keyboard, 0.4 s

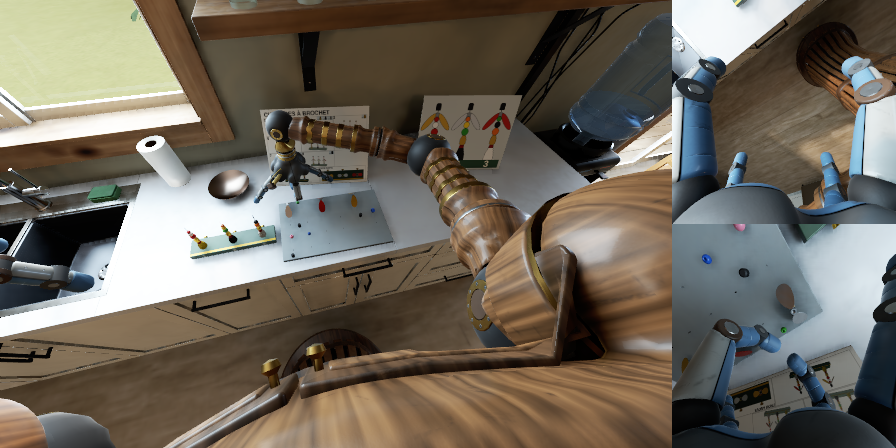R -156 669 578, 0 100 0, -37 0 93, 19, tips 0 -19 163, 146 0 158, 0 20 163, -146 0 158. L -411 266 40, 0 100 0, 90 0 44, 195, tips 0 110 179, 110 0 179, 0 -110 179, -110 0 179. Base. Camera 750, 0 84 54, 100 0 0

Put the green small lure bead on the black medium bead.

R> f43 w1
